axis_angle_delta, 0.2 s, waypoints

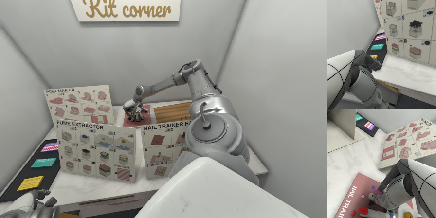R 648 -385 80, 0 0 -100, 81 59 0, 1, tips 16 38 134, 17 62 136, 7 49 68, -11 46 61. L 469 134 133, 0 0 -100, -100 0 0, 104, tips 9 10 133, 25 -112 135, 6 -113 135, -11 -113 131. Base. Head -53 41. Camera 106 -69 660, 45 -60 -66, -80 -61 0

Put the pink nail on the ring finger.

right position: -0.5 0.5 -1.0; rotation: -0.09 -0.10 -0.99 2.1; gripper: 0.0; thumb: 0.1 1.2 -0.4; index: 0.2 -1.2 -0.4; middle: 0.0 0.0 0.0; ring: 0.0 0.0 0.0
left position: 0.0 0.0 0.0
base: 0.0 0.0 0.0
head: 0.1 0.0
